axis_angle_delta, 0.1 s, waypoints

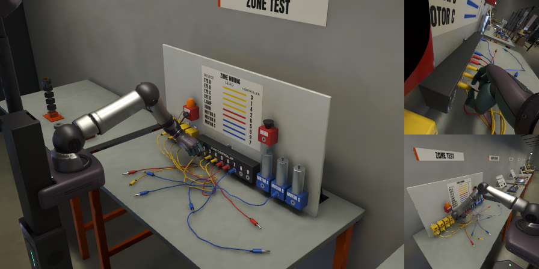R 683 14 61, 36 -16 -92, -1 -99 17, 6, tips 16 33 106, 18 63 108, 6 45 63, -10 43 56, -22 41 51. Base. Camera -447 -1404 1077, 56 69 -45, 77 -64 -2

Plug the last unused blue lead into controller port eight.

position: -3.6 0.3 1.9; rotation: 0.10 -0.06 0.99 14.6; gripper: 1.3; thumb: 0.1 -0.6 0.1; index: 0.0 0.4 0.0; middle: 0.0 -0.2 0.7; ring: 0.0 -0.1 0.4; little: 0.0 -0.1 0.4
base: 0.0 0.0 0.0
